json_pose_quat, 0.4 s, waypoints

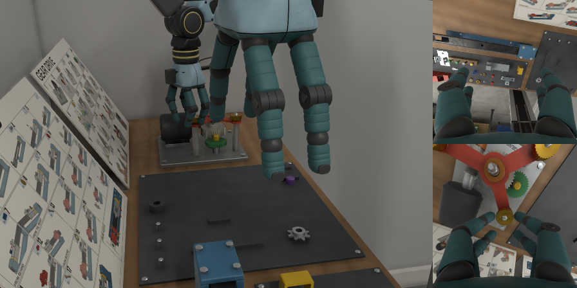R 409 -433 958, 0 0 -100, -34 94 0, 30, tips 18 -23 131, 19 23 131, -19 23 131, -19 -23 131. L 489 163 1156, 0 0 -100, 0 -100 0, 112, tips 19 66 131, 19 -66 131, -19 -66 131, -19 66 131. Base. Camera 627 473 1286, -28 -88 -39, -95 31 -2
{"right": {"position": [0.409, -0.433, 0.958], "rotation": [0.001, -0.173, 0.985, 0.001], "gripper": 0.030, "thumb": [0.018, -0.023, 0.131], "index": [0.019, 0.023, 0.131], "middle": [-0.019, 0.023, 0.131], "ring": [-0.019, -0.023, 0.131]}, "left": {"position": [0.489, 0.163, 1.156], "rotation": [0.000, -1.000, 0.000, 0.001], "gripper": 0.112, "thumb": [0.019, 0.066, 0.131], "index": [0.019, -0.066, 0.131], "middle": [-0.019, -0.066, 0.131], "ring": [-0.019, 0.066, 0.131]}, "base": [0.000, 0.000, 0.000]}

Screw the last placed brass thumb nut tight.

{"right": {"position": [0.395, -0.421, 0.959], "rotation": [0.001, -0.648, 0.762, -0.002], "ring": [-0.019, -0.023, 0.132]}}
